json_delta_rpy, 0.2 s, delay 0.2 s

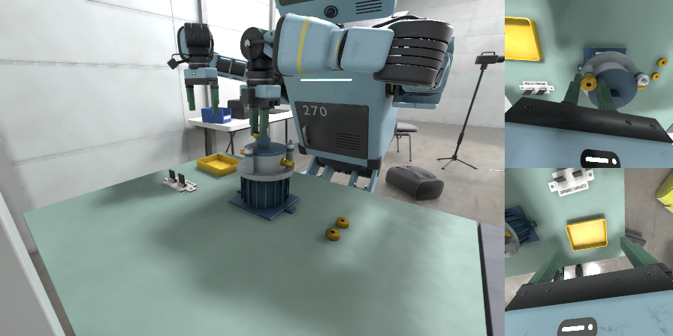R 429 -296 223, 0 0 -100, 0 -100 0, 110. L 440 -51 177, 1 -1 -100, 22 97 -1, 28. Base. Camera 915 335 311, -71 -61 -36, -65 76 -1

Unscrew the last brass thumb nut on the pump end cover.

{"left": {"rotation": {"roll": 0.0, "pitch": 0.3, "yaw": 23.9}, "grip": 0.20}}
